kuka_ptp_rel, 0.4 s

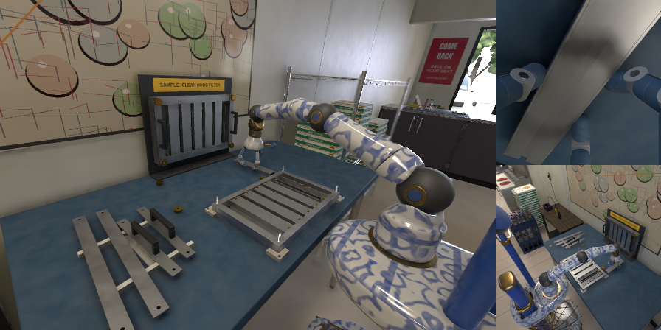R joints 15 65 9 39 -8 75 -101, 696 -129 879, 3 1 -100, -4 100 1, 50, tips 0 -37 147, 25 18 145, -25 17 145. Torso joints 502. Base. Camera 83 651 1301, 58 -71 -39, -75 -65 7

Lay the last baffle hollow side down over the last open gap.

PTP_REL {A1 -0.08, A2 -1.19, A3 0.11, A4 -1.80, A5 0.08, A6 2.98, A7 -0.11}
GRIP(35.0)
SET_index({index_x 1.6, index_y -2.3, index_z 0.2})
SET_middle({middle_x -1.6, middle_y -1.1, middle_z 0.2})
